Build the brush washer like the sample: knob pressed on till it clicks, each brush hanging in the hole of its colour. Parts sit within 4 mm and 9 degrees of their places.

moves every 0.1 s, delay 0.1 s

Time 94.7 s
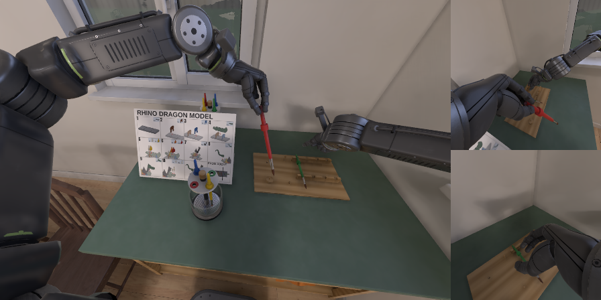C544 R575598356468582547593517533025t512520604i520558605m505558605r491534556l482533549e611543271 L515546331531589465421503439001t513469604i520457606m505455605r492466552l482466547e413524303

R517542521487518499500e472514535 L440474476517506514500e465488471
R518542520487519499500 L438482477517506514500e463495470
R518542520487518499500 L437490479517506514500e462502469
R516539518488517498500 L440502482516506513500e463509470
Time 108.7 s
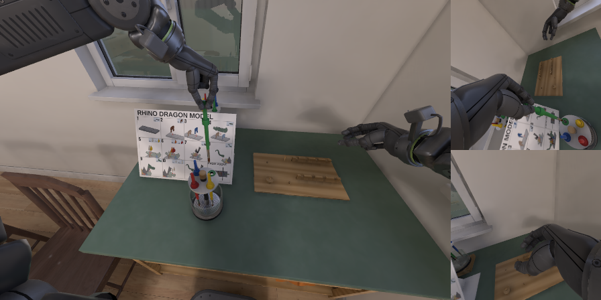C544 R574566327444565552568500573026t513520605i520559606m505559605r492534556l482533550e627550226 L488546332499600500416499446001t513469605i519458605m505453607r492465552l482466546e401522294

L508533505500500503500
L506530503500500503500e505505507
L503524501e502504504
L501519499e500504502
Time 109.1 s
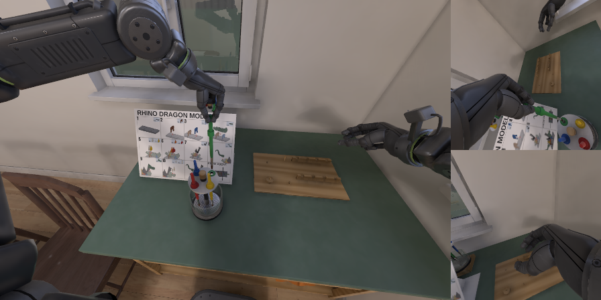C544 R574566327444565552568500573026t513520605i520559606m505559605r492534556l482533550e627550226 L490556333496600499416496446001t513469605i519458605m505453607r492465552l482466546e403524296

L499516498
L499511498
hold
hold
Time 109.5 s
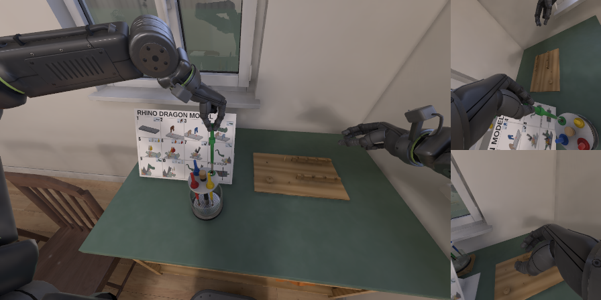C544 R574565327444565552568500573026t513520605i520559606m505559605r492534556l482533550e627550226 L491561333495600499416496446001t513469605i519458605m505453607r492465552l482466546e403525297

hold
hold
L497502499
L495506499
L495512499
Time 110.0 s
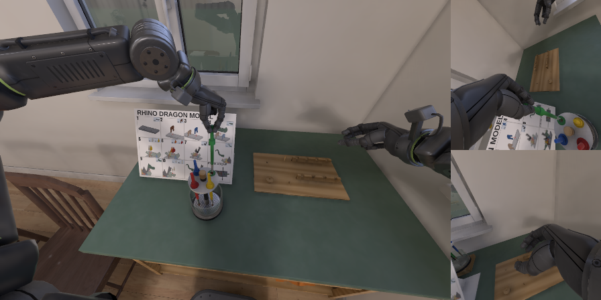C544 R574565327444565552568500573026t513520605i520559606m505559605r492534556l482533550e627550226 L490562333495600499416496446001t513469605i519458605m505453607r492465552l482466546e402525297

L496516498
L498520498
L499523498
L499524498
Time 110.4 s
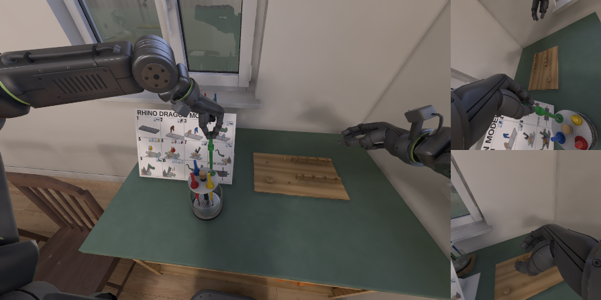C544 R574565327444565552568500573026t513520605i520559606m505559605r492534556l482533550e627550226 L489569333495600499416496446001t513469605i519458605m505453607r492465552l482466546e401529297

L499521498
L499514498
L499506498
hold
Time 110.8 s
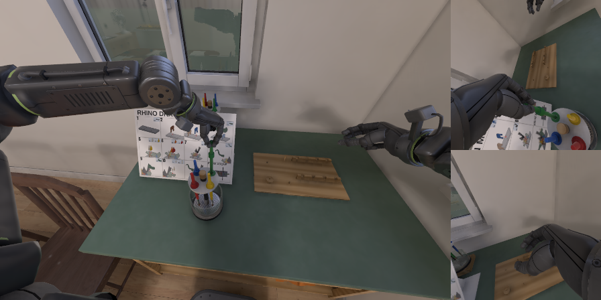C544 R574565327444565552568500573026t513520605i520559606m505559605r492534556l482533550e627550226 L489575333495600499416496446001t513469605i519458605m505453607r492465552l482466546e400531298

hold
hold
L497511497502500498500t498494498m500506497e495503497
L495523494504500496500r500500499
L495535492504500496500
